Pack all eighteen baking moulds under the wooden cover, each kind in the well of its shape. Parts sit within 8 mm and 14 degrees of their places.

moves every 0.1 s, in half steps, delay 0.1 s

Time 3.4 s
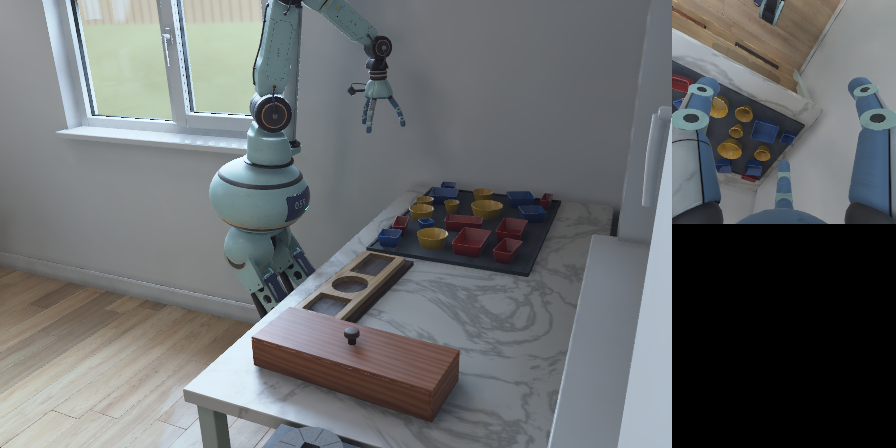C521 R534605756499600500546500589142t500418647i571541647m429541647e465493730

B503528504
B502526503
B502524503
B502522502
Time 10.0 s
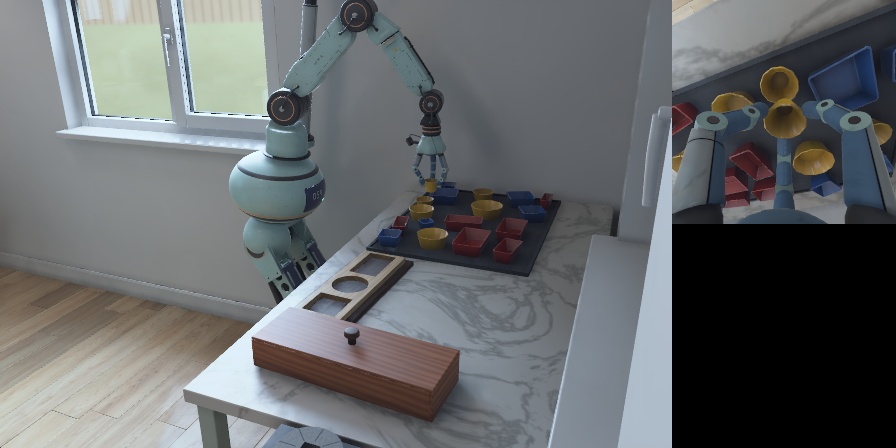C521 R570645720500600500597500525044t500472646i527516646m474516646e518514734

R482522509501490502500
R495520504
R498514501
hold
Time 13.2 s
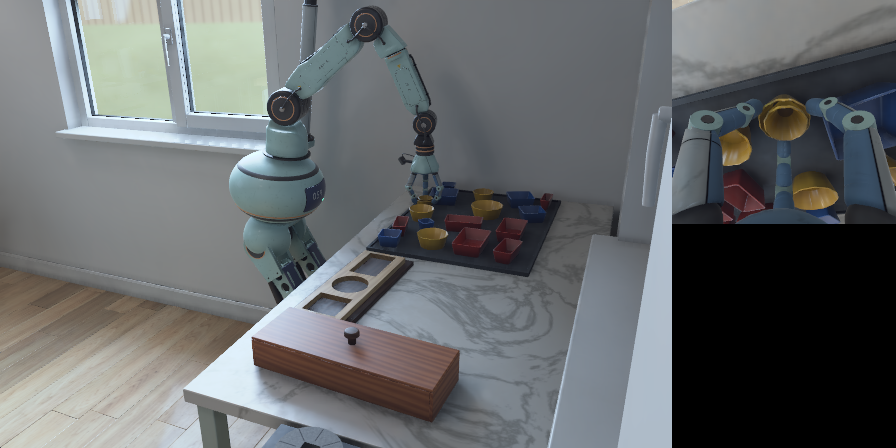C521 R567661722500600500595499532055t500465647i531518648m469518648e525522732

Rm513492496
R500498500i487493496
R500488500
R501476502i488493496m513493496
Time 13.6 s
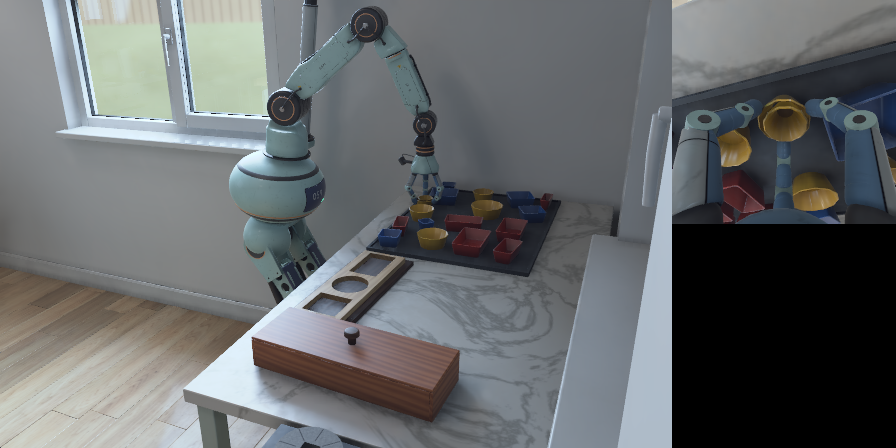C521 R567661722500600500595500532054t500465646i530517646m469517646e525522732

R503458501
R507444502500502500500
R531444508500506500500
R557456516500510500500
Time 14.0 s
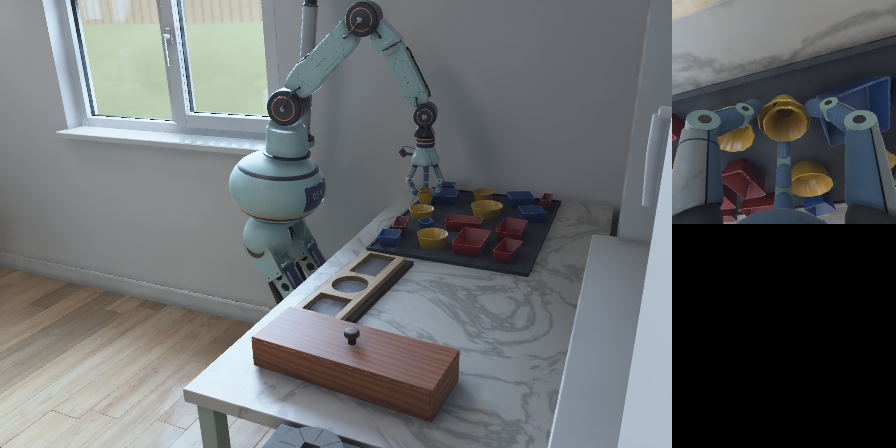C521 R568653722501600500595499531054t500465646i530517646m469517646e521517734

R580472522501514502500
R596486525501518502500
R604494529500520500500
R602498529499520498500
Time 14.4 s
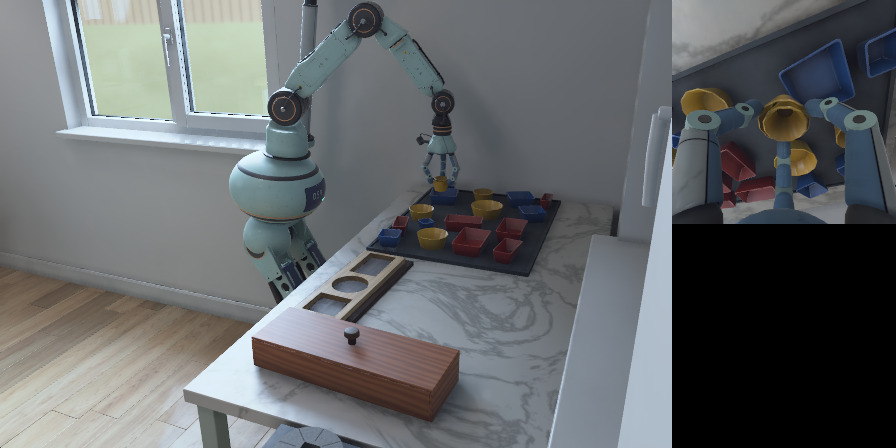C521 R584646726499600500598500521054t500465646i530517646m469517646e525520737

R602498529499518498500
R599500528499518498500
R589506523501516497500
R576510522501514497500
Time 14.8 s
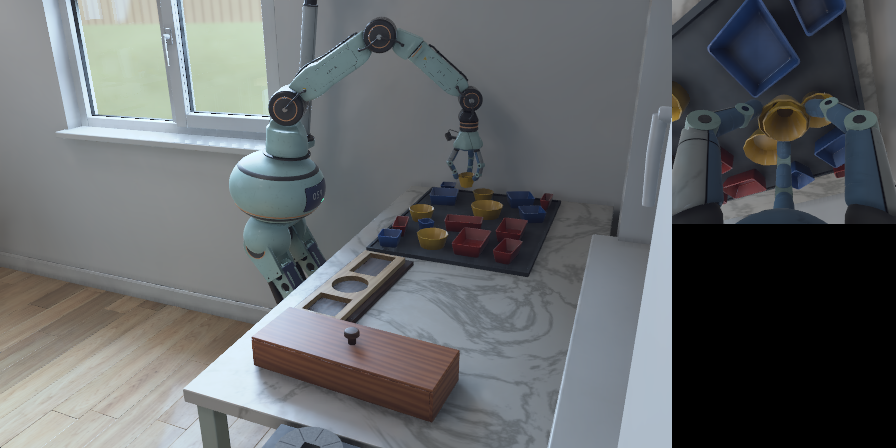C521 R606646731499600500600501507054t500465646i530517646m469517646e536533740

R552512513499510498500
R528512507499506498500
R511508502
hold
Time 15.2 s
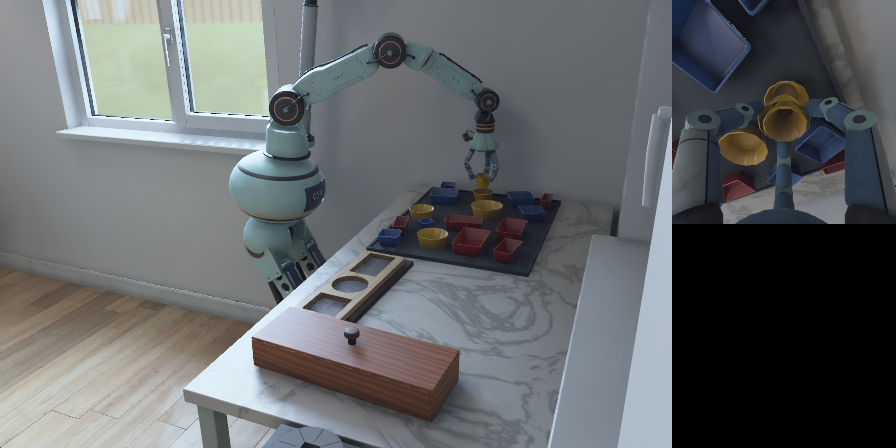C521 R618649735500600500600500499054t500465646i530517646m469517646e542543742

hold
hold
R500516500497500499500
R500534500494500500500
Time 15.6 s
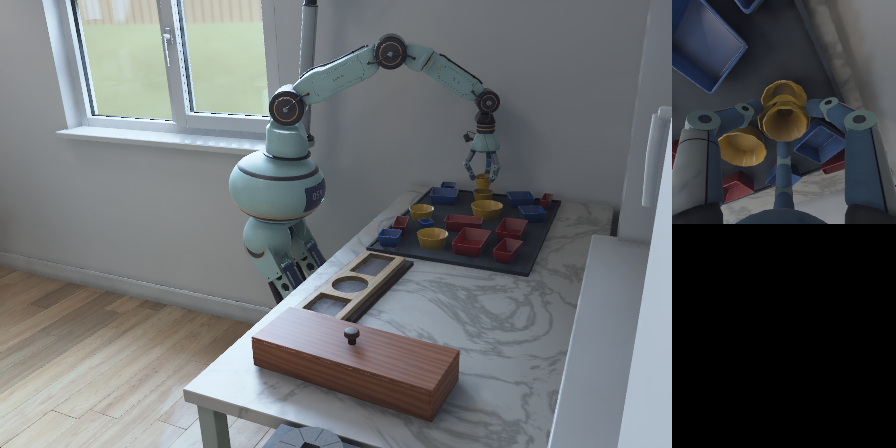C521 R619650734500600500600500499054t500465646i530517646m469517646e542544742

R501542502
R503538501
R500524500m512492496
hold
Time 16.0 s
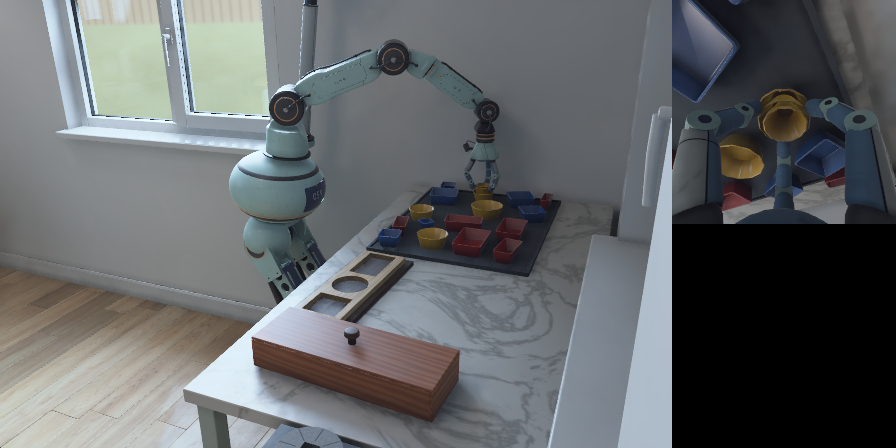C521 R619658735500600497600500499054t500465646i530517646m469517646e545548743

hold
hold
R500498500t500507498i491495498m509494497
R500496500t500503499i497498499m503498499
R501498497503498501500t500499500i501500500m499501500
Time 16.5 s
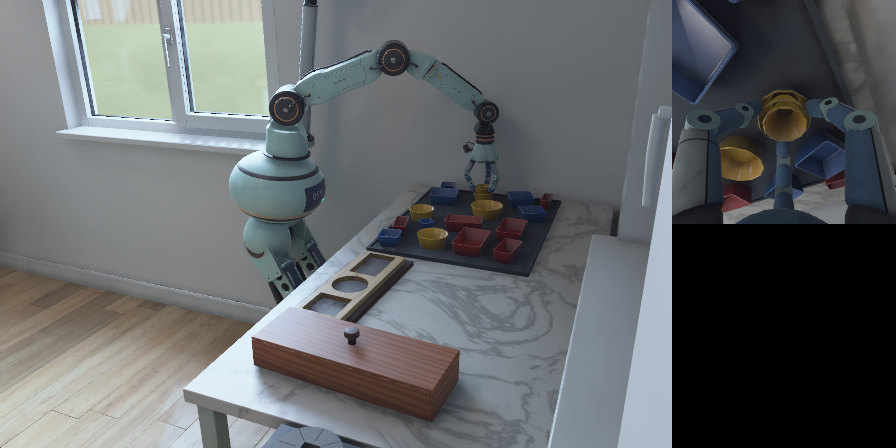C521 R619658735500600497600500499054t500465646i530517646m469517646e545549743

R501502497506496500500t500497500i503501500m497502500
R501510497504496501500t500495500i504502500m496502500
R499514498t500489500i509506500m491505500
R500514500t500492500m493504500
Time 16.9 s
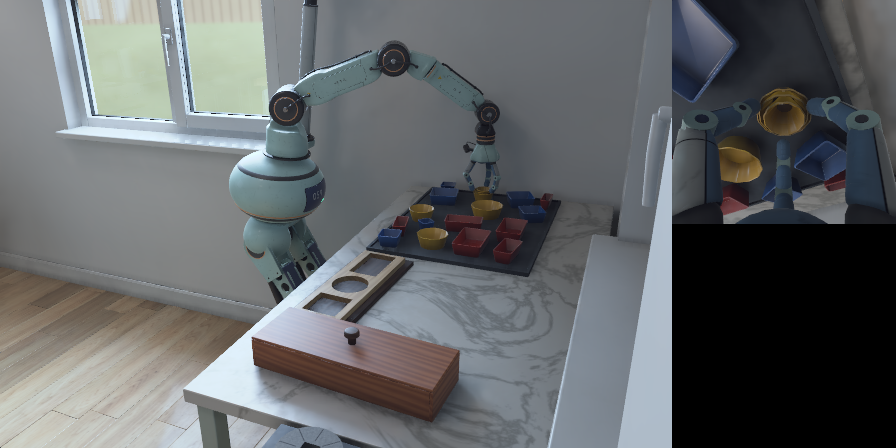C521 R619659734500600500600500501061t500461646i533518646m466519646e545550742

R500510500i505503500
R500508500
hold
Rm500501500
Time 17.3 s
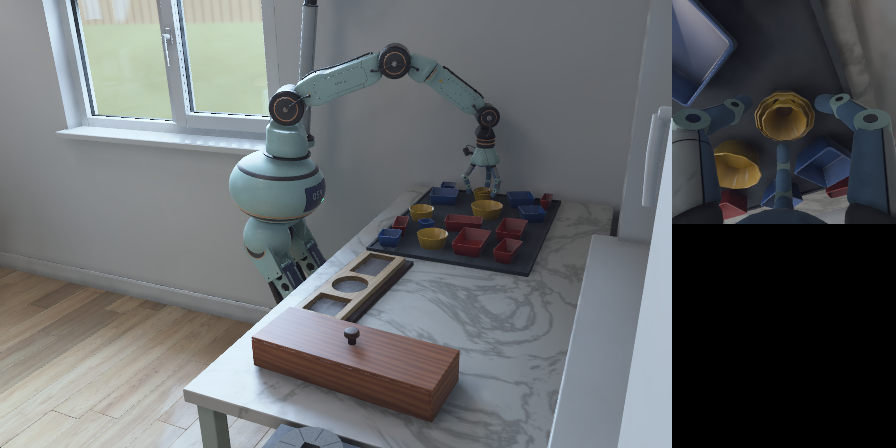C521 R619661734500600500600500501077t500454646i540523646m460523646e546551742

hold
Rt500506500i495497500m505498500
R501502502t500512500i490494500m510494500
R501504502t500512500i490494500m510494500
R501504502t500499500i499500500m501500500
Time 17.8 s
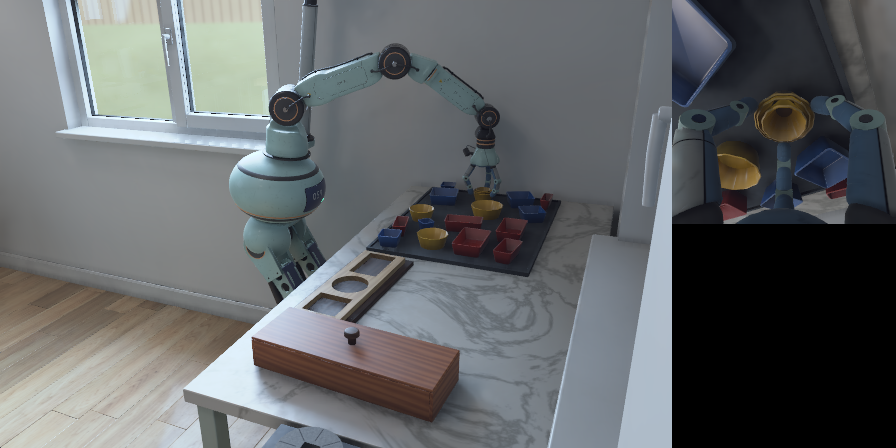C521 R619662734500600500600500501066t500460647i536520647m464521647e546551742

Rt500503499i494497499m506497499
Rt500508498i489494497m511494497
Rt500511497i486492496m514492496
hold
R500500500i488493497
R500490500
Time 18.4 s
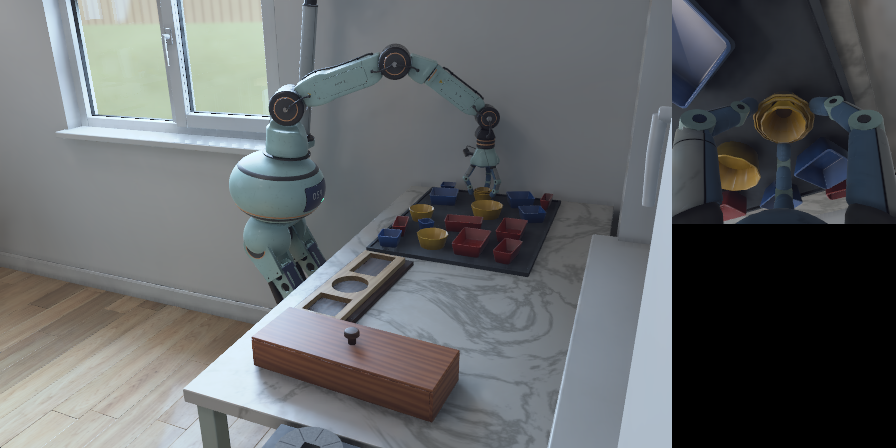C521 R619662734500600500600500501064t500460646i534520646m465520646e546552742

R500474500
R497454499
R492442495500504500500
R470448481500516500500
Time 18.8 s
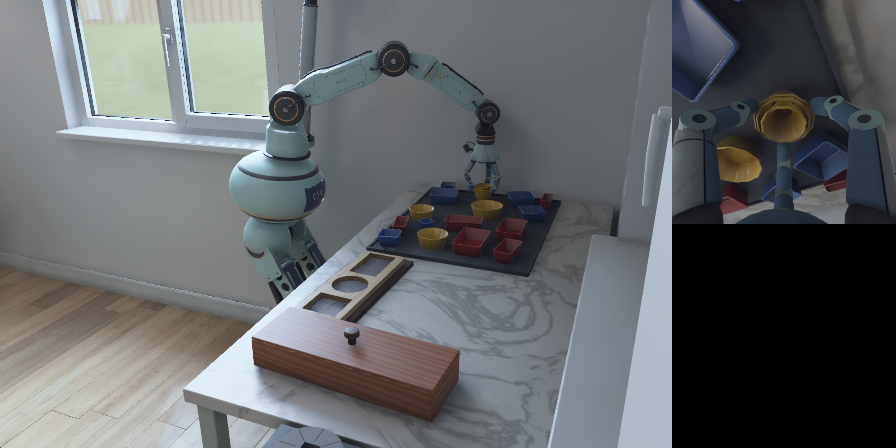C521 R619657734500600500600500501064t500460646i535520646m465520646e544548742

R448458468500530500500
R427472452502542499500
R413486442500550500500
R406494438501552502500
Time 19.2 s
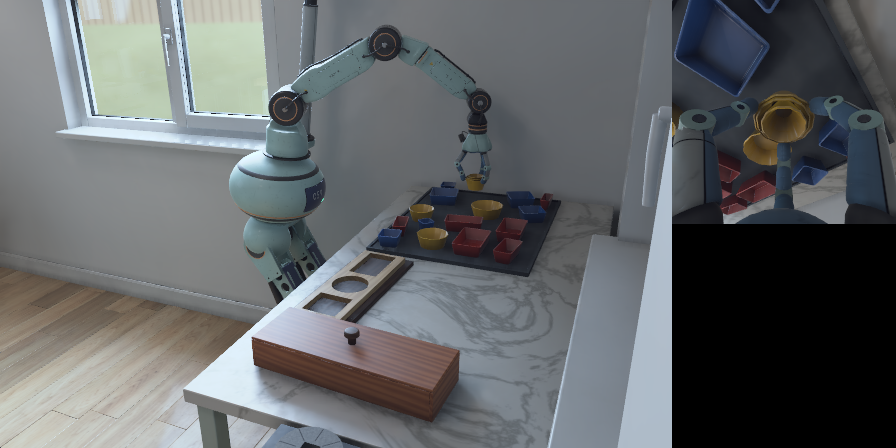C521 R609648728501600500598499481064t500460646i535520646m465520646e537535739

R409498441501552502500
R408500440501554502500
R406500440501554502500
R406500440501552502500
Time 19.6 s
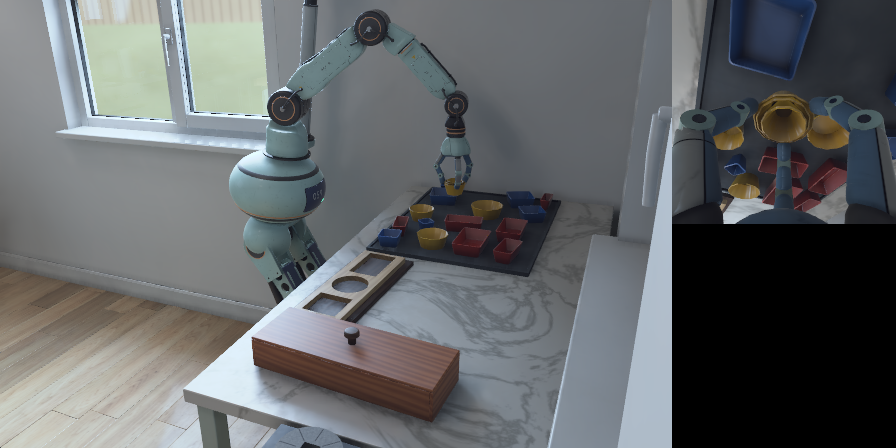C521 R588647715500600500583500444064t500460646i535520646m465520646e527523732

R408500440500552500500
R419504446498548501500
R431508455499540503500
R451512469501528502500
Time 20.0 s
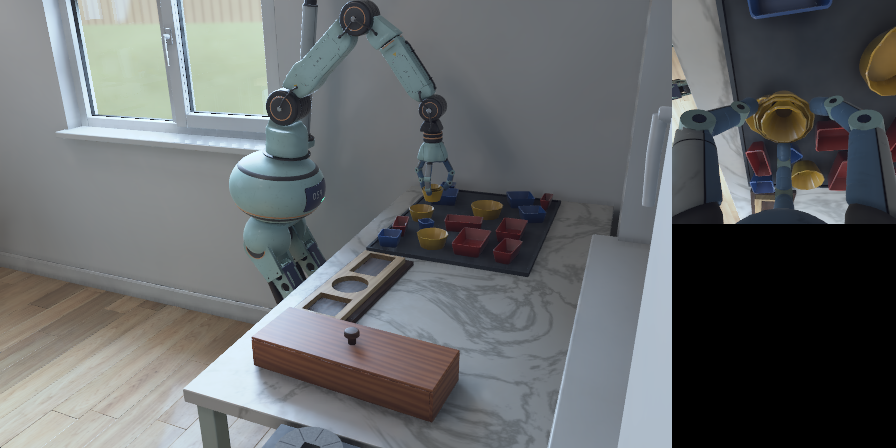C521 R569647703501600500555500417064t500460646i535520646m465520646e517517727

R472514482501516502500
R488510491
hold
R500498500498500501500
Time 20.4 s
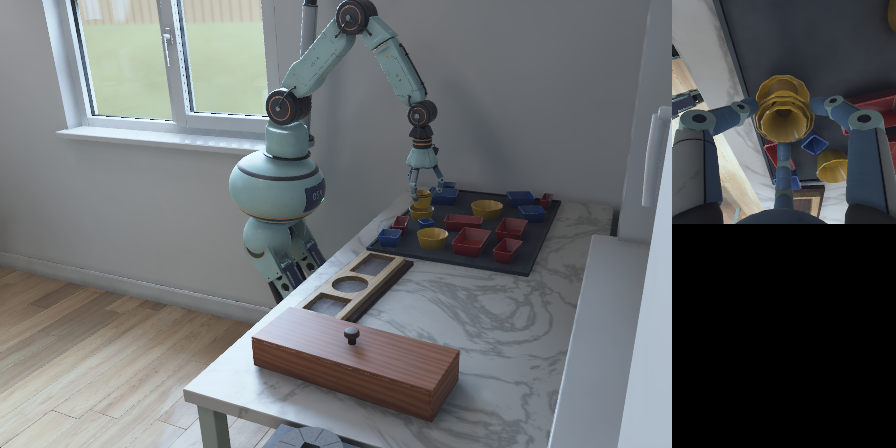C521 R561650698500600500543500410064t500460646i535520646m465520646e515516724

R501498502
R501500502500500500500
hold
hold
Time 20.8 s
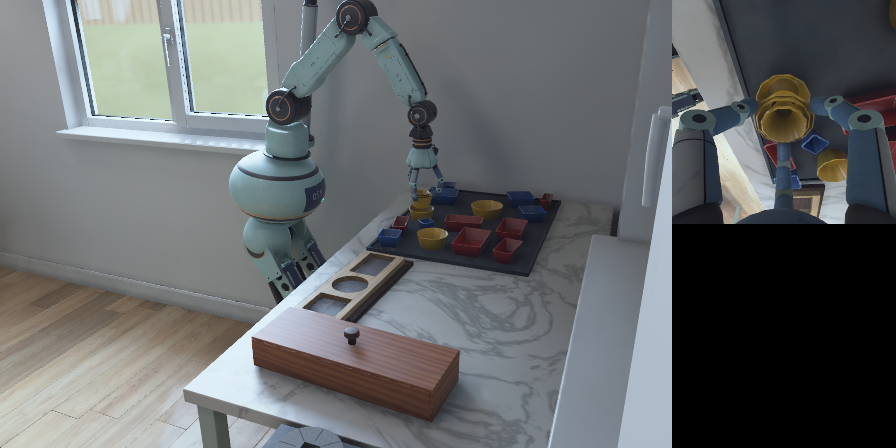C521 R561650699500600500543500410064t500460646i535520646m465520646e516516724

R501514502498498501500
R503528501497494503500
R503534501
R502532499498498501500
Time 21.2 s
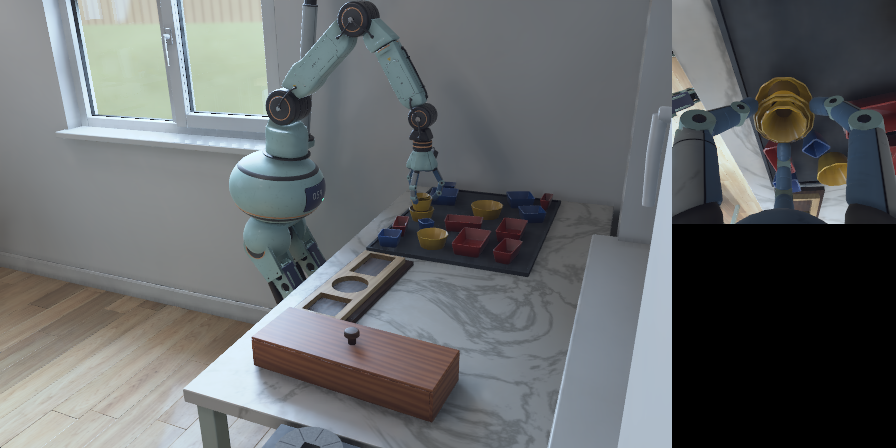C521 R561653699498600499545500411064t500460646i535520646m465520646e518518723

R500520500
hold
hold
hold
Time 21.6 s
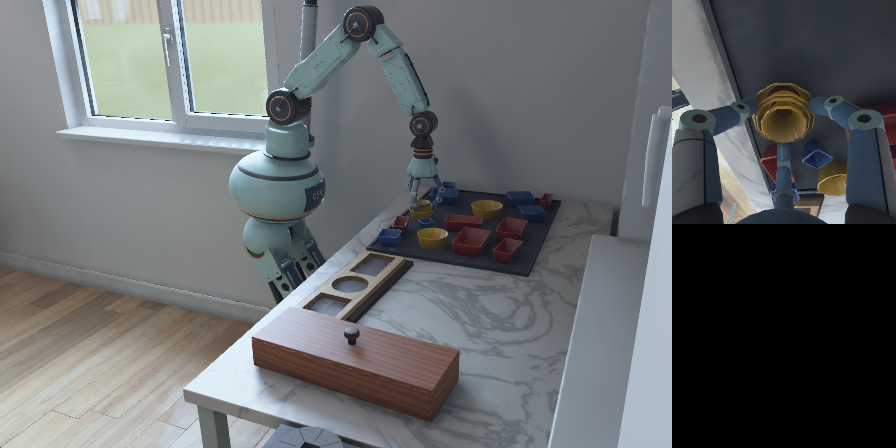C521 R561658699498600498546499411064t500460646i535520646m465520646e520521722

Rt500505499i494496499m507496499
R500496500t500499500i499500500m501500500
R501498502502500499500t500498500i502501500m498501500
R501502502504500499500t500496500i503502500m496502500
R500508500504498499500t500490500i509505500m491505500
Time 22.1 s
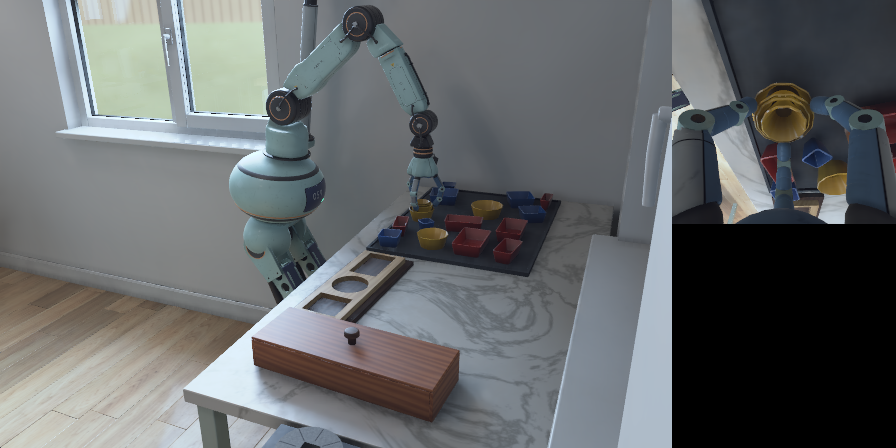C521 R561657699498600499545499411067t500458646i536520647m464521647e520521722

R500514500i508505500
R500516500m495503500
R499512503
R498506501
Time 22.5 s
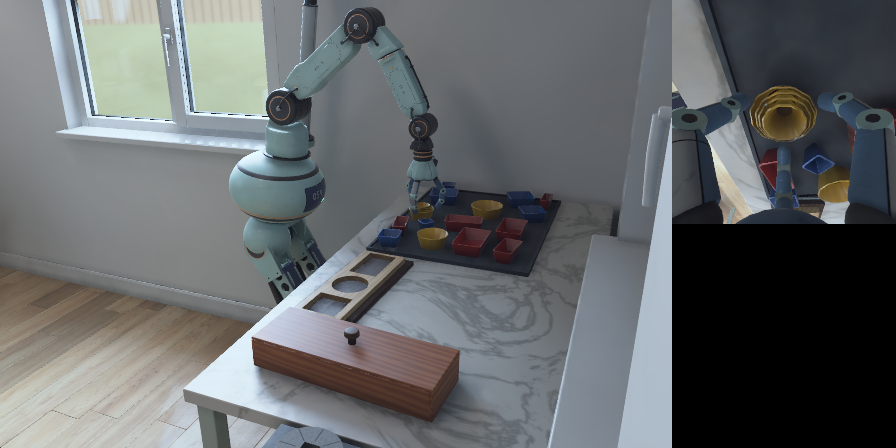C521 R561660699499600500546501411085t500449646i544525647m456525647e521522721

R500502500
hold
hold
R500504500t500506500i495497500m505497500
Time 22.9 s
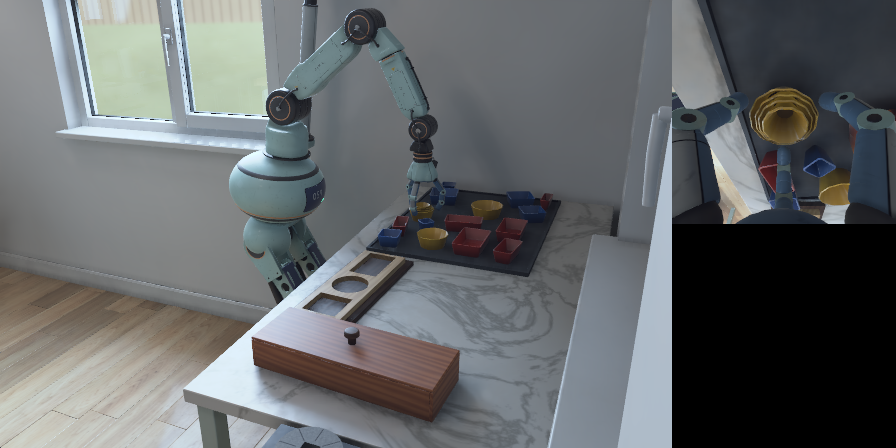C521 R561661699499600500546501411086t500449646i544525647m456525647e521523721

R500506500t500512500i489494500m510494500
Rt500512500m510494500
R500502500t500501500i498499500m503499500
Rt500506499i492495498m509495498
Rt500512497i485491496m516491496
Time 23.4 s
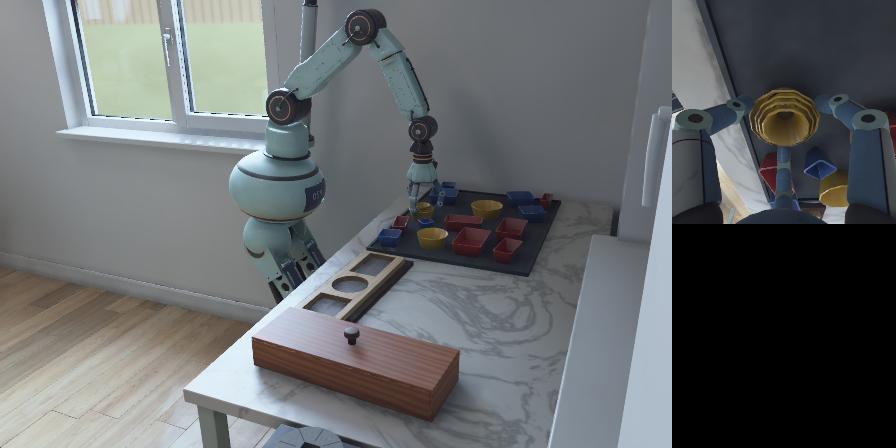C521 R561661699499600500546501411075t500455647i539523647m460523647e522523721

Rt500513497i483490496m517490496
R500498500
R500488500t500512498
R500474500
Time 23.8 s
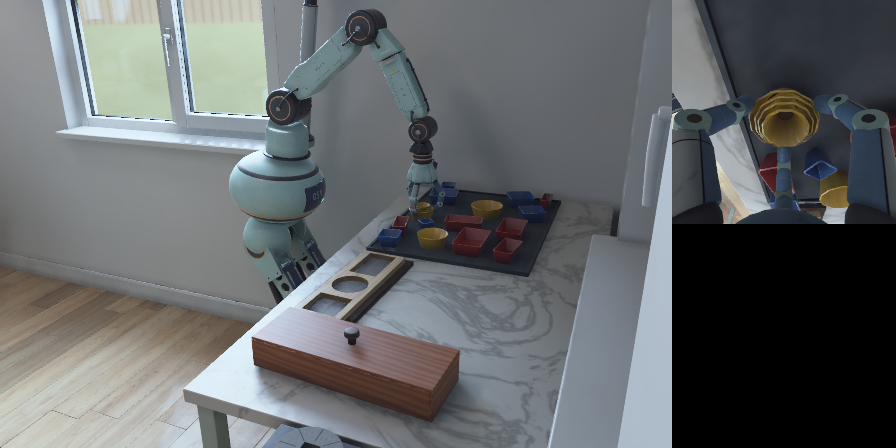C521 R561662699499600500546501411073t500455646i538522646m461522646e522524721

R499456498
R499442492
R499444468
R500456441500498500500
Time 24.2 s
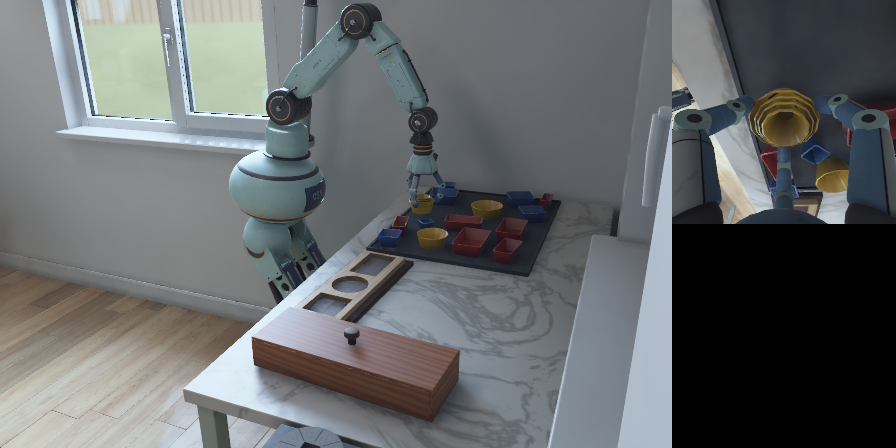C521 R561653698499600500546500411073t500455646i538522646m461522646e517518723

R499472415500496500500
R501486402500496500500
R501494396500496500500
R501498396498494501500
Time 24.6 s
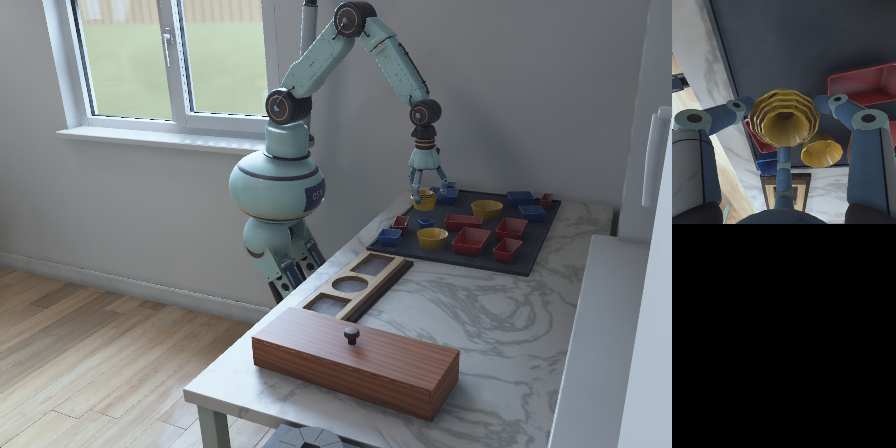C521 R561646682499600500548501412073t500455646i538522646m461522646e514518717

R501498396498494501500
R499500396498496501500
R500504406497496499500
R501508421499496498500
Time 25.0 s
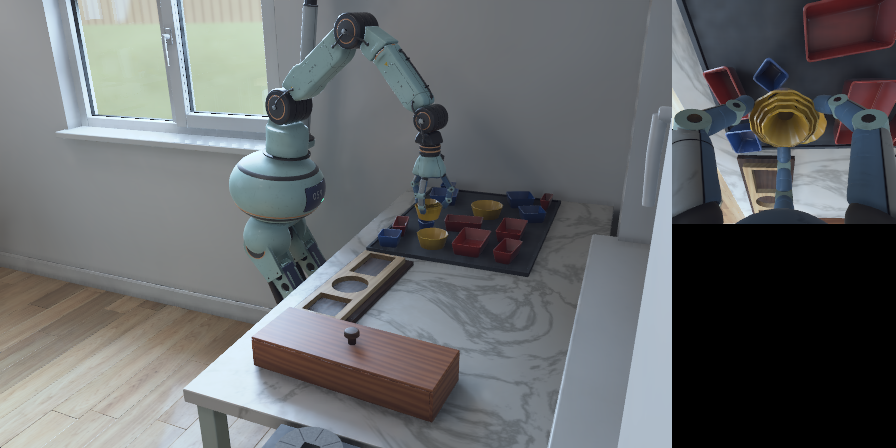C521 R561646659499600501551501414073t500455646i538522646m461522646e514526706

R501510449
R499512473i485491497m515490497
R500508489498500501500
hold
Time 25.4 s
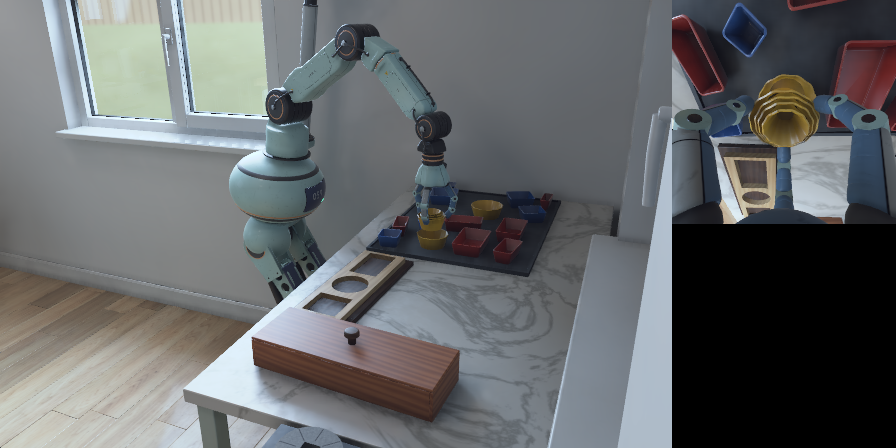C521 R560649647500600501553501415073t500455646i538522646m461522646e514533699

hold
hold
R502516499498504501500
R504532499498508501500
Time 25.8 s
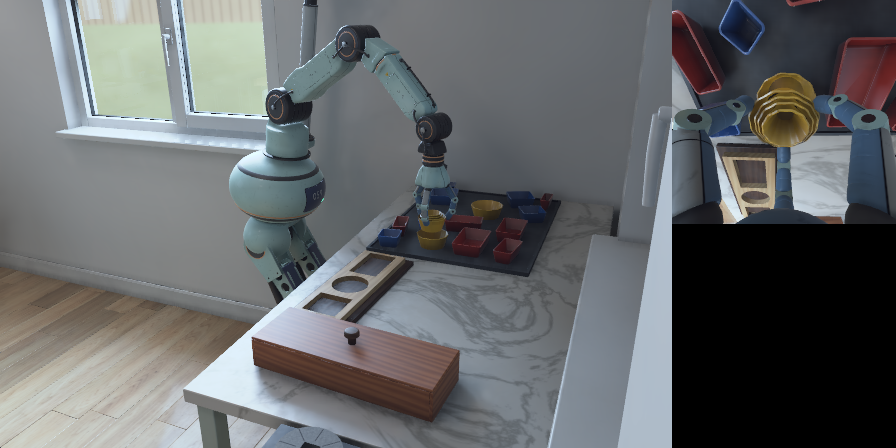C521 R561649647499600500553501415073t500455646i538522646m461522646e515533699

R502540499498508501500
R499536498
R498524501
hold
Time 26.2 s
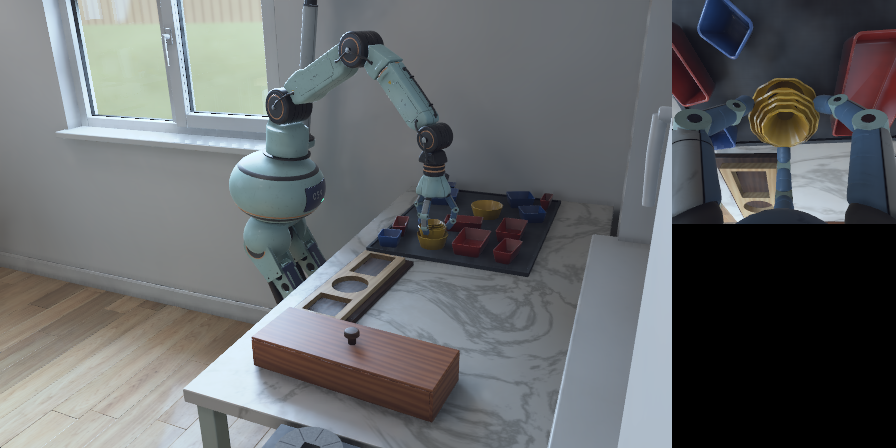C521 R561657646499600499549500413073t500455646i538522646m461522646e517538697

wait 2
R500498500t500506499i492495499m508495499
R500496500t500500501i500500501m500500501
R502498499502502499500t500498500i502501500m498501500
R502502499t500496500i503502500m497502500
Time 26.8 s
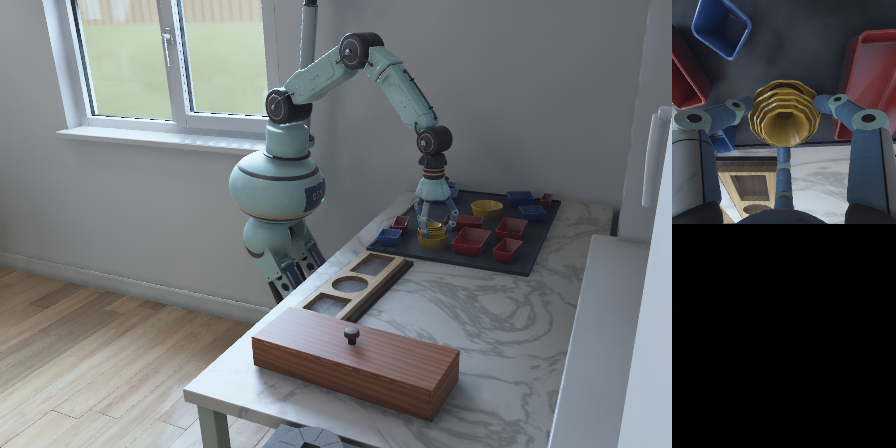C521 R561658646499600499549500413075t500454646i539522647m460523647e517538697

R501508497502502499500t500490499i509505499m492505499
R500512500t500490500i509505500m492505500
R500514500t500494500
R500512500
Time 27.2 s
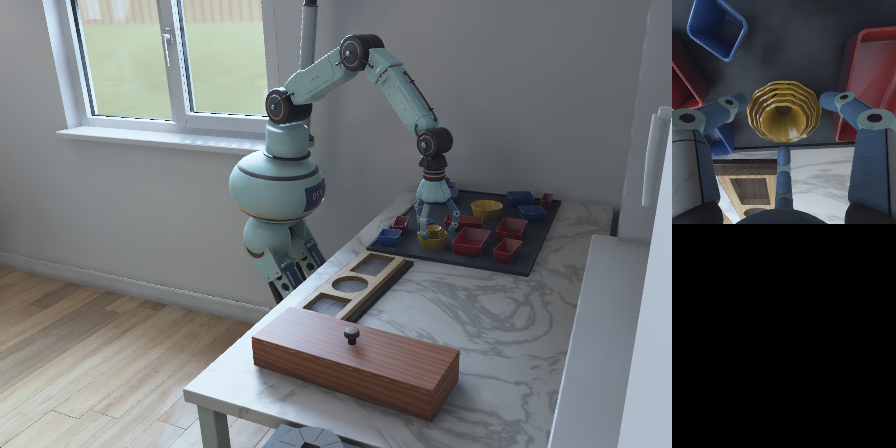C521 R561660646499600500548501412092t500445646i547527647m454527647e517540696

Ri501501500
R500502500
hold
hold
R500504500t500512500i490494500m510494500
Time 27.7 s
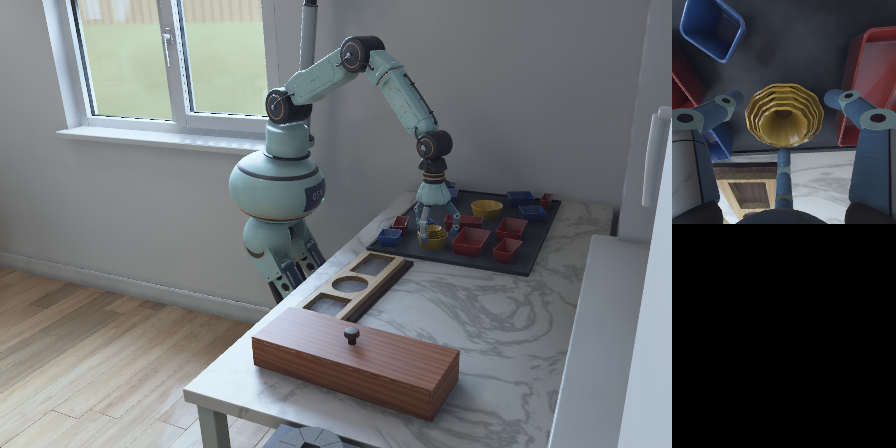C521 R561661646499600500548501412097t500444646i549528647m451528647e518541696

R502506499
Rt500510500i490494500m510494500
Rt500502500i497499500m503499500
Rt500508499i491495499m510495499
Rt500514498i484491497m516491497
Ri484490497m517490497
R500498500
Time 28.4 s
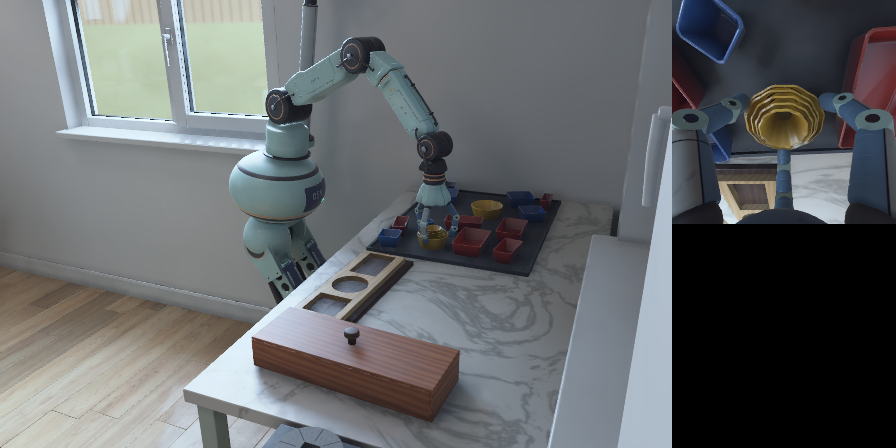C521 R561662646499600500548501412083t500450646i543525647m457525647e518541695

R500488500
R500476500499502498500
R501456502
R505442507500502500500
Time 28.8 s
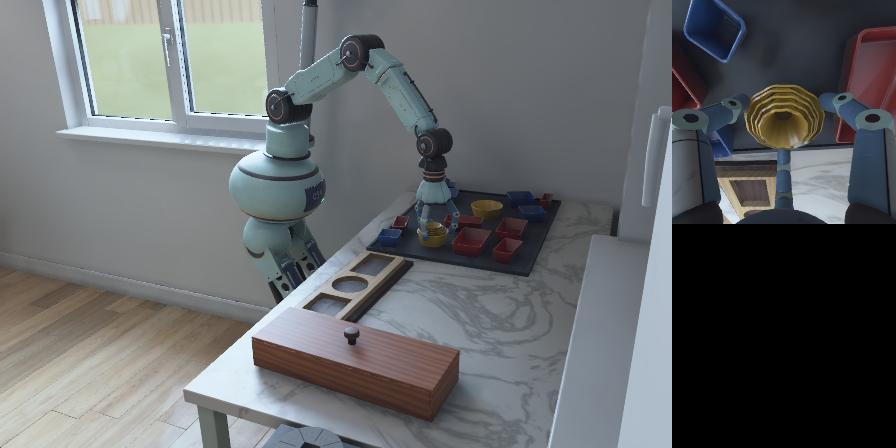C521 R561659646500600500547500412083t500450646i543525647m457525647e517540696

R519442523501510502500
R536454540500520500500
R553470558500528500500
R566484570500534500500
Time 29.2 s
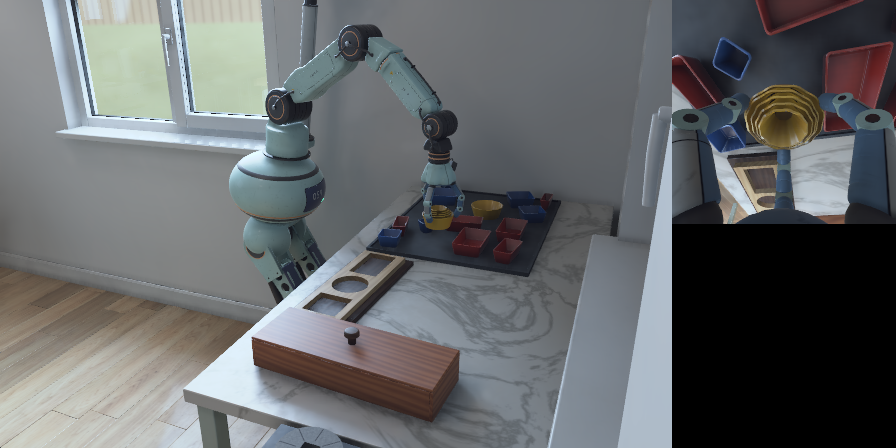C521 R567648652500600500538500407083t500450646i543525647m457525647e517533701

R572492576500536500500
R570496577502536499500
R572498576502536499500
R572498576500536500500
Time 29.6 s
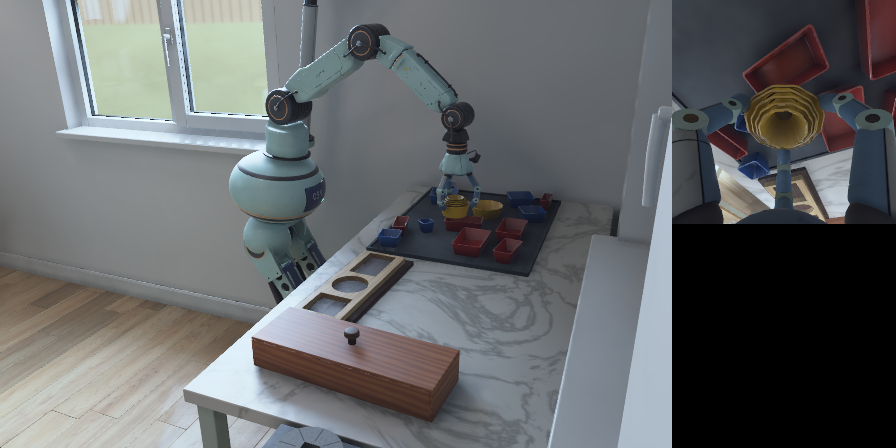C521 R583647668499600500511500401083t500450646i543525647m457525647e523533709

R570498577500536500500
R570498577501538497500
R571498579501538497500
R569500575499536498500
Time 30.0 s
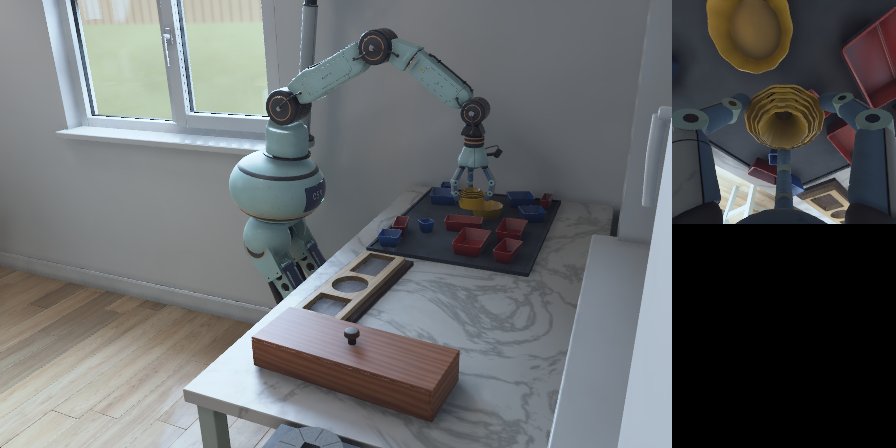C521 R598647685499600500483500401083t500450646i543525647m457525647e531537717

R563502569500532500500
R552508556500526500500
R534512537501518497500
R520512520501510497500
